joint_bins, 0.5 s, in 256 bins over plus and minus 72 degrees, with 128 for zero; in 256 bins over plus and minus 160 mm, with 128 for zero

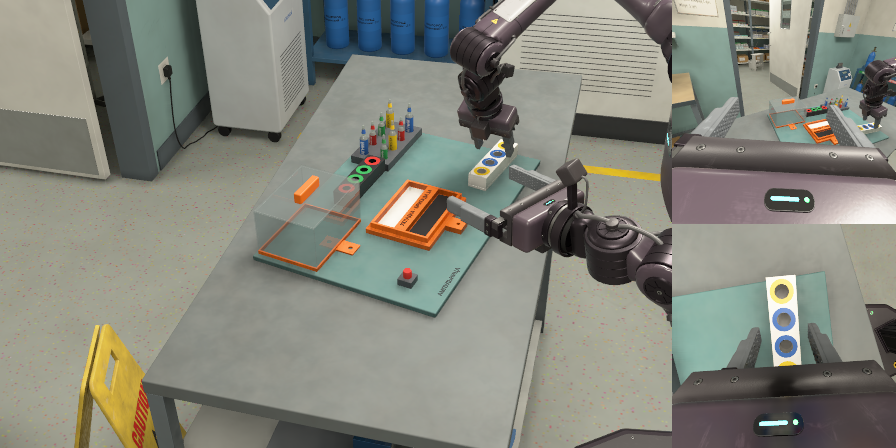R joints 117 53 -137 107 -84 2 73, 399 -392 74, -17 -35 -92, -90 43 1, 58. L joints -8 37 50 143 -67 12 -103, 425 220 375, 73 -68 -7, -69 -73 -3, 110. Torso joints 740. Base. Camera 454 1279 1087, 14 -80 -59, -99 -13 -5

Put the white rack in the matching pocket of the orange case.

122 127 127 126 133 124 130 135 128 128 128 128 128 128 128 255 128 128 128 128
